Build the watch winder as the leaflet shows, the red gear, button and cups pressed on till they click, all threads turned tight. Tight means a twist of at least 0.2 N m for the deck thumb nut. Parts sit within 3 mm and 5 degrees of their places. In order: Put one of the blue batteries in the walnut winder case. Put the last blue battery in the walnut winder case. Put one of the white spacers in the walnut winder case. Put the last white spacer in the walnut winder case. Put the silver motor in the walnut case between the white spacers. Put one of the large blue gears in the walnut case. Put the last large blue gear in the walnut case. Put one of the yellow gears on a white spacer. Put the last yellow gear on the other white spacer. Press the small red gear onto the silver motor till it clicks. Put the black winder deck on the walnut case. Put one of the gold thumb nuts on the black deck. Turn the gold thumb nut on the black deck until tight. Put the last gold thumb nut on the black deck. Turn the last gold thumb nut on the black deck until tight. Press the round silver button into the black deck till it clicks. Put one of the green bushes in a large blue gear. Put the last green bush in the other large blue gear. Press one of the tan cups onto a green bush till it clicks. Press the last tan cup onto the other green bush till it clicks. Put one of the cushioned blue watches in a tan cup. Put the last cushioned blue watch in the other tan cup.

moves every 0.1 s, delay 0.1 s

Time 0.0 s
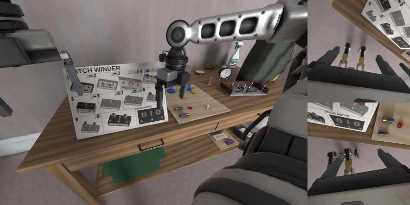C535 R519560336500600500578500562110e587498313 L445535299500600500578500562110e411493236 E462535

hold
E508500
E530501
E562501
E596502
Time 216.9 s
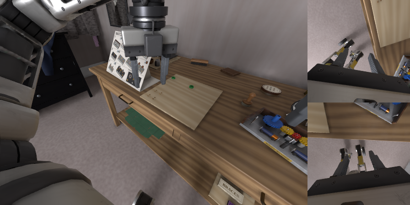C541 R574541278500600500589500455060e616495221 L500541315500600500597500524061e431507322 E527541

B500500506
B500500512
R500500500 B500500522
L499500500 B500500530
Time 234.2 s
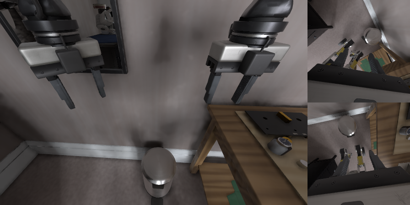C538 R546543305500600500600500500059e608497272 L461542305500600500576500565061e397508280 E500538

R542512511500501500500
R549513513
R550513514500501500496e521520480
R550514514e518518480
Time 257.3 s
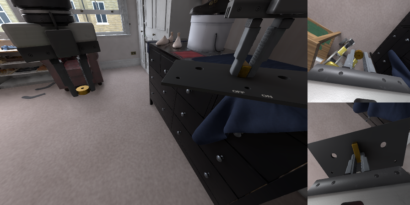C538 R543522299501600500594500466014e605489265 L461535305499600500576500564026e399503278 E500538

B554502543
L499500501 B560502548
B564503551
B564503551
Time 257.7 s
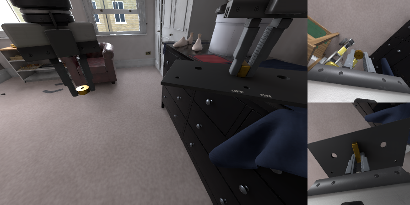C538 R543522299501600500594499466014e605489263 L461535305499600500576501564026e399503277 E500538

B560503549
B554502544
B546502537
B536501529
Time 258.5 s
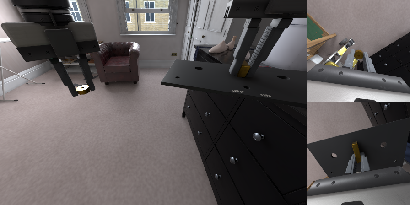C538 R543522299501600500594499466014e604489268 L461535305500600499576501564026e398503278 E500538

B509500515
B514500523
B519500529
R499499500 L499500500 B523501536
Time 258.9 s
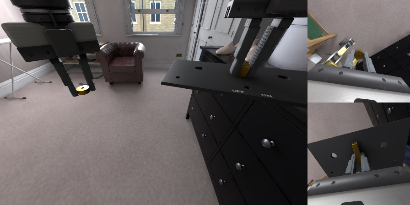C538 R543522299501600500594499466014e605489266 L461535305499600500576501564026e399503279 E500538

B527501542
B530501548
B534502553
B537502559
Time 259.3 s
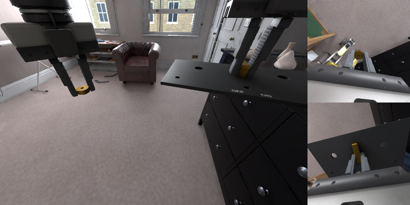C538 R543522299501600500594499466014e605489264 L461535305500600500576501564026e399503279 E500538

R499499501 B540502564
B542503569
B545503572
L499500500 B547503576
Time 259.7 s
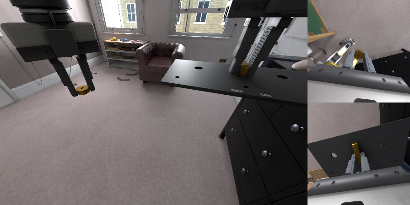C538 R543522299501600500594499466014e605489263 L461535305499600500576501564026e400503279 E500538

B549504579
B551504581
B552504583
B553504584
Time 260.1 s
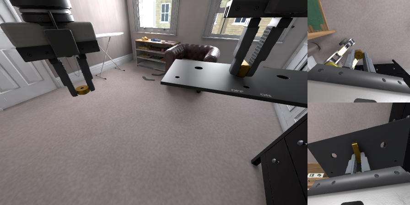C538 R543522299501600500594499466014e606489262 L461535305500600500576500564026e400503279 E500538

R499499500 B553504585
B553504585
B553504585
B552504584
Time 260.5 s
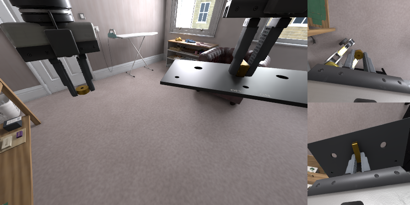C538 R543522300501600500594499466014e605489262 L461535305500600500576501564026e400503279 E500538

B551504582
B550504580
R500499499 B548504577
B546503574
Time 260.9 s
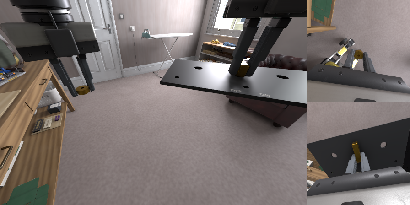C538 R543522300501600500594499466014e605489263 L461535305500600500576501564026e400503279 E500538

B544503570
B541502566
B538502562
B535502557
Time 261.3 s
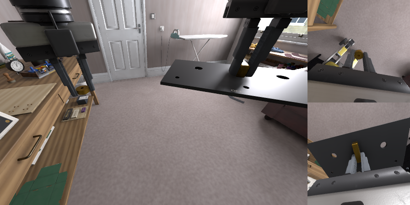C538 R543522299501600500594499466014e605489264 L461535304500600500576501564026e399503278 E500538

B532502551
B528501545
B524501539
B520500532
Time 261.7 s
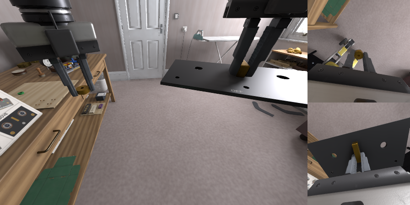C538 R543522299501600500594499466014e605489265 L461535305500600500576501564026e399503278 E500538

B516500525
R501499499 B512500519
B508500512
L501500500 B504500505
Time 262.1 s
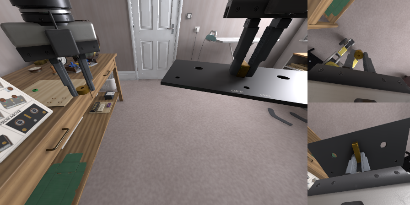C538 R543522299501600500594499466014e604489267 L461535305500600500576501564026e398503278 E500538

B503500501
B508500500
R500499500 B515500500
B522500500
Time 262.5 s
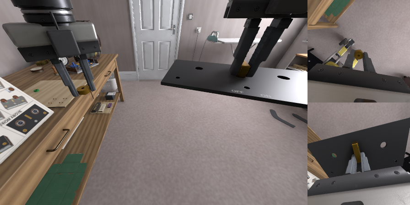C538 R543522299501600500594499466014e604489268 L461535305499600500577500564026e398503278 E500538

B528500500
B534500500
B539500500
B545500500
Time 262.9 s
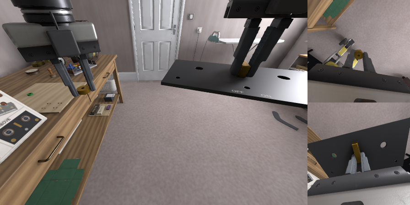C538 R543522299501600500594499466014e604489266 L461535305500600500576501564026e398503276 E500538

B550500500
B555500500
B559500500
B562500500
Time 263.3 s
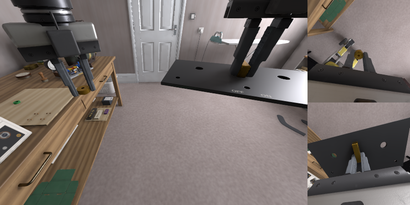C538 R543522299501600500594499466014e604489265 L461535305500600500576501564026e398503275 E500538

B565500500
B568500500
B571500500
B572500500
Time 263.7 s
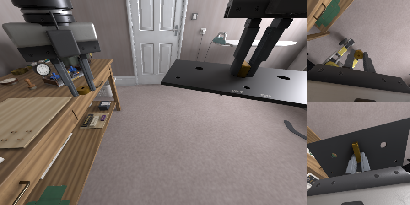C538 R543522299501600500594499466014e604489264 L461535305500600500576501564026e398503275 E500538

B573500500
B574500499
B574500499
B573500500
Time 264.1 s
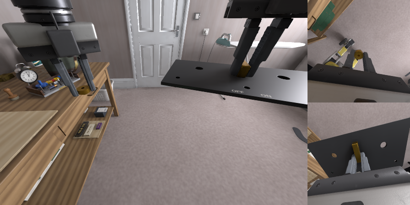C538 R543522299501600500594499466014e604489264 L461535305500600500576501564026e398503274 E500538

B571500500
B570500500
B568500500
B565500500
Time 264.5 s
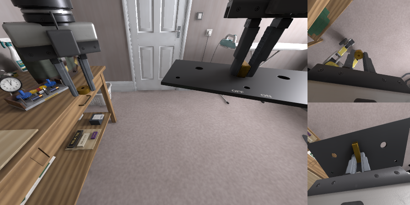C538 R543522299501600500594499466014e604489264 L461535305500600500576501564026e398503275 E500538

B561500500
B557500500
B553500500
B548500500
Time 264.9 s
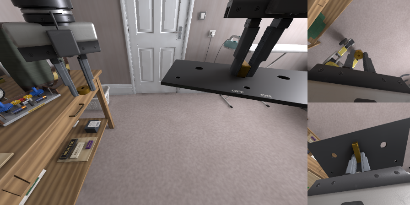C538 R543522299501600500594499466014e604489265 L461535305500600500576501564026e398503275 E500538

B543500500
B537500500
B532500500
B526500500
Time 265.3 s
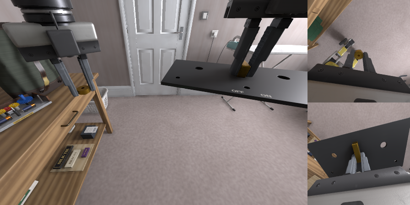C538 R543522299501600500594499466014e604489266 L461535305500600499576501564026e398503277 E500538

B519500500
B513500500
B507500500
B502500502
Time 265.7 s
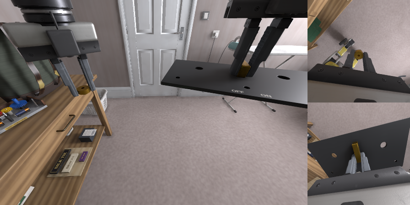C538 R543522299501600500594499466014e604489268 L461535305500600500576501564026e398503278 E500538

B501500508
B502500517
B504500526
L499500500 B506500535
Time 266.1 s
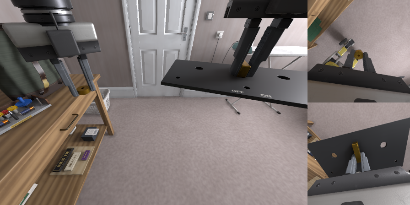C538 R543522299501600500594499466014e605489267 L461535305499600500576501564026e399503279 E500538

B507500543
B508500550
R499499500 B509501556
B511501563
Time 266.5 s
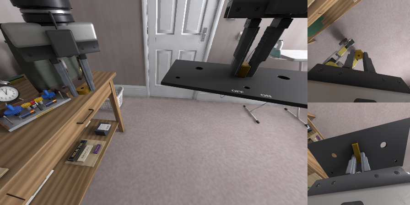C538 R543522299501600500594499466014e605489266 L461535305500600500576501564026e399503280 E500538

L499500500 B511501568
B512500573
B512501577
B513501580
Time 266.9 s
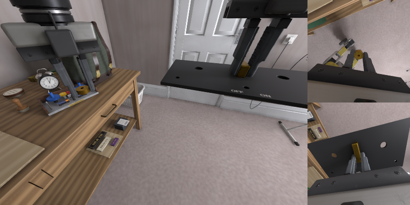C538 R543522299501600500594499466014e605489265 L461535305500600500576501564026e400503281 E500538

L499500500 B513501582
B513501583
R500499500 B513501583
B513501582
